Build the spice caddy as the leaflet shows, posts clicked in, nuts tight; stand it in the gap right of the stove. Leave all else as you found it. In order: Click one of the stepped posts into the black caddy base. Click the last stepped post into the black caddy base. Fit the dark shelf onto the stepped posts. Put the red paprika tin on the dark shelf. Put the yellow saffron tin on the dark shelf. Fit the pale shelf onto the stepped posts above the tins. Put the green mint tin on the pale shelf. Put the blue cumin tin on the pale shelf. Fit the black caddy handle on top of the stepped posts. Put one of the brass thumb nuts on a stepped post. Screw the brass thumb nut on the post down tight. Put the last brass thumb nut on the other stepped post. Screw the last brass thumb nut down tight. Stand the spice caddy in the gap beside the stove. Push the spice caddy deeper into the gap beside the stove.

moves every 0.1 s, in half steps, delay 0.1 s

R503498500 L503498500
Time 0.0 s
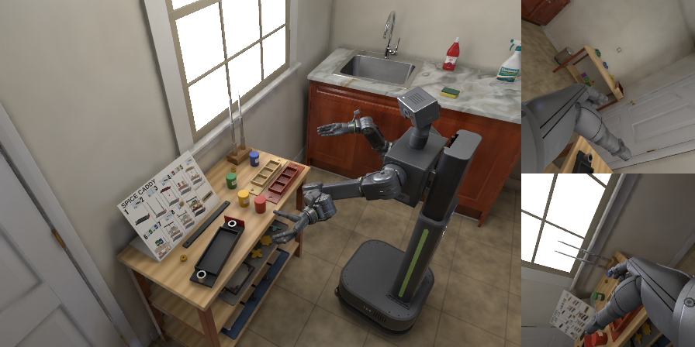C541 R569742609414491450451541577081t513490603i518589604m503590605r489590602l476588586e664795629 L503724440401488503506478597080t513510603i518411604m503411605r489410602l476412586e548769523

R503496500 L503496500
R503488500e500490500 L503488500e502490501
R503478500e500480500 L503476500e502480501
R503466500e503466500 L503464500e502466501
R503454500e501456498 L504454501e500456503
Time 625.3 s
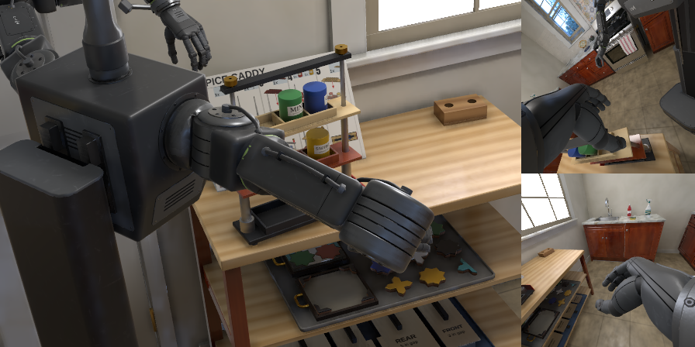C532 R544736569484571569597500523024t513521604i518558606m503558605r489558603l477560591e530664472 L440692670502600497427504569059t512497604i518425605m503425605r490424602l477423591e358649658

B501457576
B500459573
B500463568
B500466561
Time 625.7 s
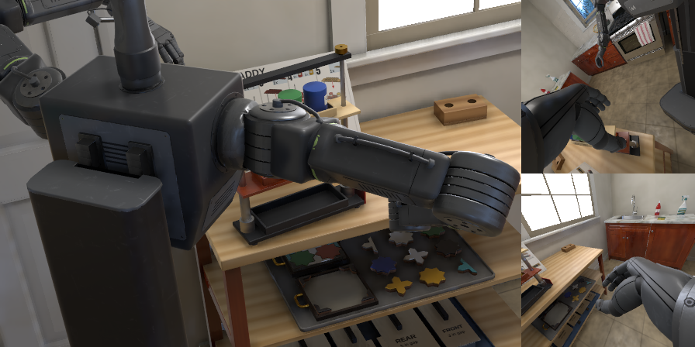C532 R551737585469571563590500544024t513521604i518558606m503558605r489558603l477560591e559664489 L427692659502600497413503550059t512497604i518425605m503425605r490424602l477423591e349649630

B500470553
B499475544
B499481534
B499488523
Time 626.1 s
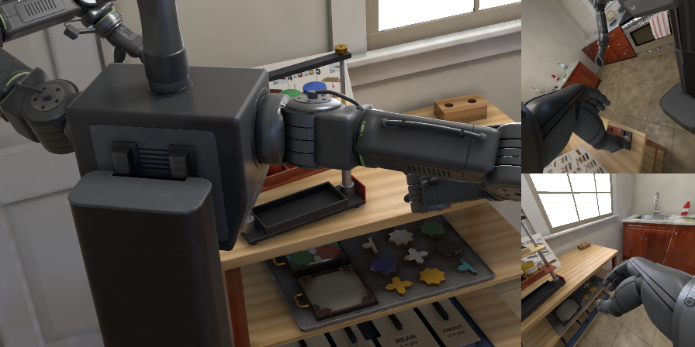C532 R553737599459571557581500559024t513521604i518558606m503558605r489558603l477560591e577664504 L419692651503600498406503535059t512497604i518425605m503425605r490424602l477423591e346649608

B500494511
hold
hold
hold
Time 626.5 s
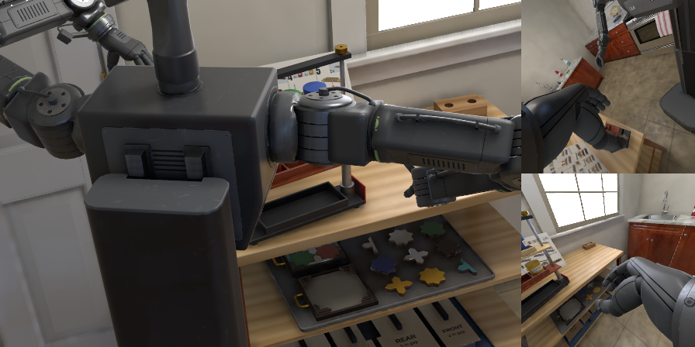C532 R553737602456571555578500562024t513521604i518558606m503558605r489558603l477560591e581664509 L416692648503600498405503531059t512497604i518425605m503425605r490424602l477423591e346649603

hold
hold
L512480497500486498500
L520462498498470496500
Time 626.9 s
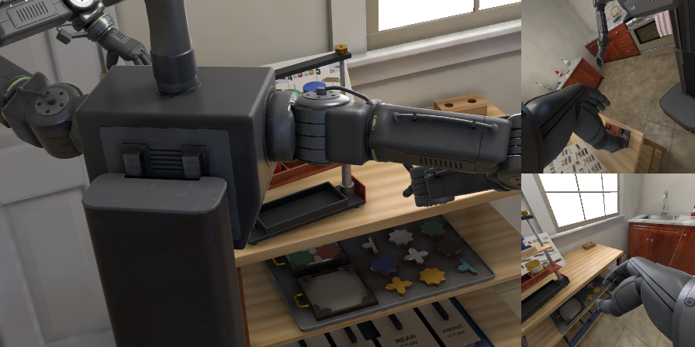C532 R553736602456571555578500562024t513521604i518558606m503558605r489558603l477560591e581663508 L416692649503600498405503531059t512497604i518425605m503425605r490424602l477423591e346649603

L528450499497460494500
L532448499495456494500
L534448501495456492500
L536452500495454492500
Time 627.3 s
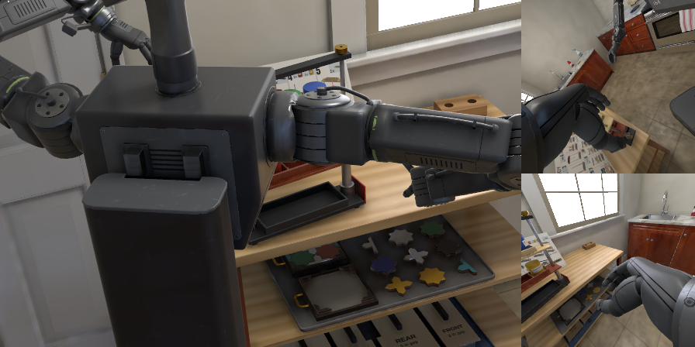C532 R553737602456571555578500562024t513521604i518558606m503558605r489558603l477560591e581663508 L420685649505600497401506512059t512497604i518425605m503425605r490424602l477423591e345648601

L539454504493454491500
L541460506493452489500e501478494
L541462508493452489500
L541468510493452489500
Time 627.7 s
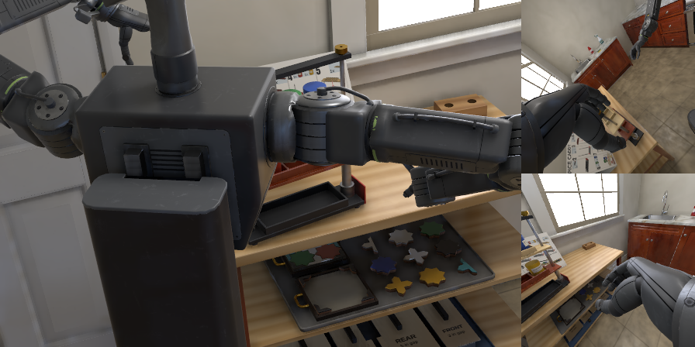C532 R553737602456571556578500562024t513521604i518558606m503558605r489558603l477560591e581663509 L427677650511599495402510485059t512497604i518425605m503425605r490424602l477423591e345645600

L541470512491454489500
L542474516491454487500
L542478520491454487500
L542484522490454485500
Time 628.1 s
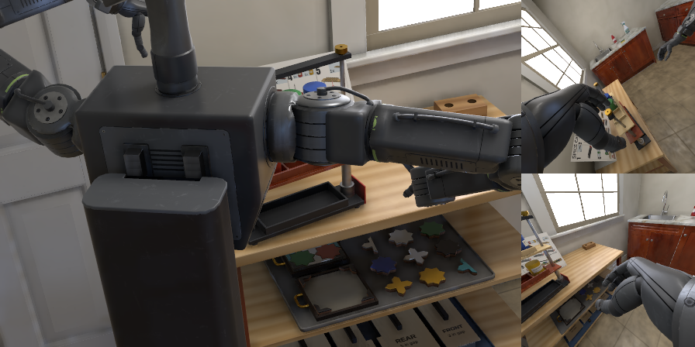C532 R553737602456571556578500562024t513521604i518558606m503558605r489558603l477560591e581663509 L434672652518598494410514459059t512497604i518425605m503425605r490424602l477423591e347641601

L543488524490454485500
L543490528490454485500e525464512
L543494530490454485500e531458513
L544496534490454485500
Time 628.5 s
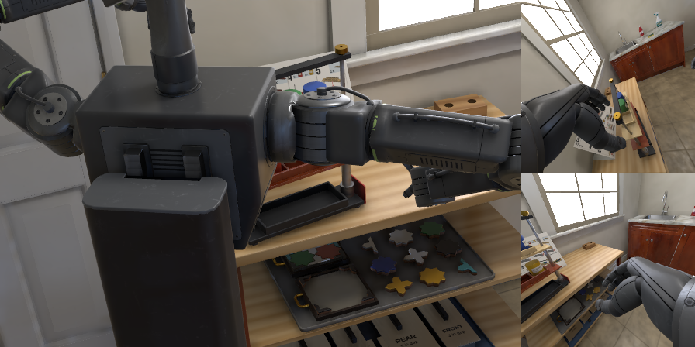C532 R553737602456571556578500562024t513521604i518558606m503558605r489558603l477560591e581663509 L442670657528596495425518436059t512497604i518425605m503425605r490424602l477423591e350637603

L544502536492454485500e538468520
L544504538492456483500e541478526
L544508540492458483500e545480530
L546512542492458483500
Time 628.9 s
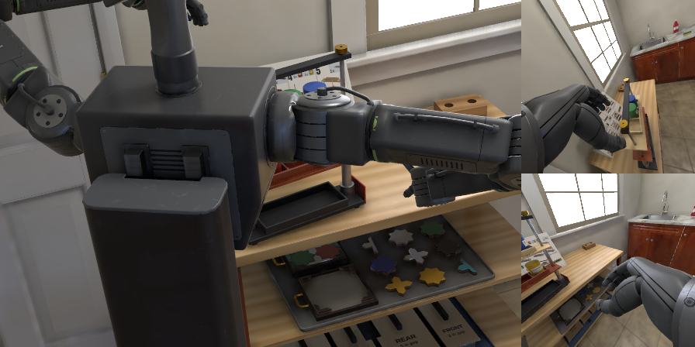C532 R553737602456571556578500562024t513521604i518558606m503558605r489558603l477560591e581664508 L450670663536593498446519418059t512497604i518425605m503425605r490424602l477423591e356631606

L549516545492458481500
L553520547492456479500
L555526551492456479500
L557530553492456477500
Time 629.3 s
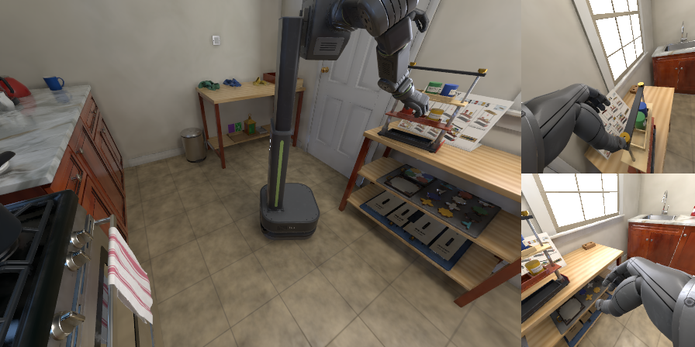C537 R655559442544571555578500438024t513521604i518558606m503558605r489558603l477560591e570486393 L701495549515588455402519505059t512497604i518425605m503425605r490424602l477423591e623450625

L567534454475456503500
L567538450475456503500
L566544446473456503500
L562548442473456503500e568546424
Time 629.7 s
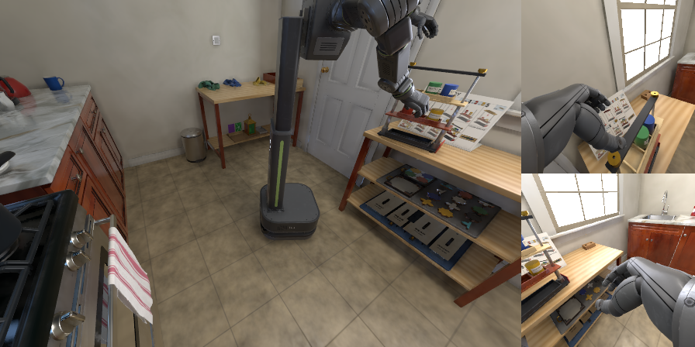C537 R655559442544571555578500438024t513521604i518558606m503558605r489558603l477560591e570486393 L713501541525582449404516479059t512497604i518425605m503425605r490424602l477423591e635456616

L556554439475458503500e565548420
L550556440477460503500e559550417
L539556447479464503500e548550428
L528554455483468504500e539548435
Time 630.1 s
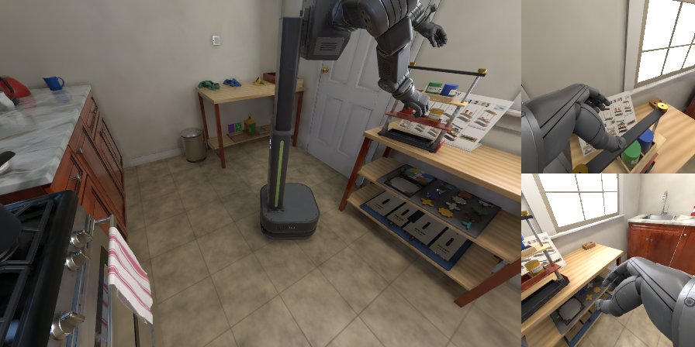C537 R655559442544571555578500438024t513521604i518558606m503558605r489558603l477560591e570486393 L723510531535575445411509456059t512497604i518425605m503425605r490424602l477423591e644463603

L521554464485472504500e532544440
L516554470487476504500
L511552477490478503500
L506544483494482503500
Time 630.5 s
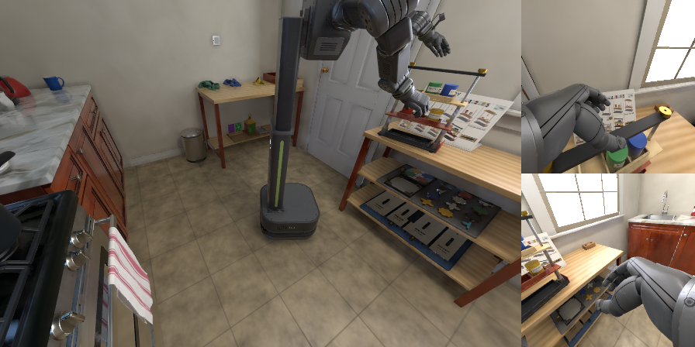C537 R655559442544571555578500438024t513521604i518558606m503558605r489558603l477560591e570486393 L727517525541572444418503443059t512497604i518425605m503425605r490424602l477423591e648468596

L501530490
hold
L498504502498498500500
hold
